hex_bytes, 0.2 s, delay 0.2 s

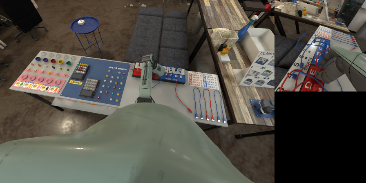R 177 803 616, -9 93 35, 94 19 -27, 2, tips 19 41 148, 21 69 150, 8 54 76, -13 52 68. Base. Camera 876, 0 88 47, 100 0 0

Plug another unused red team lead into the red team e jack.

82781980B7E68357EDFF9800800800800800800800800800800800800800800800
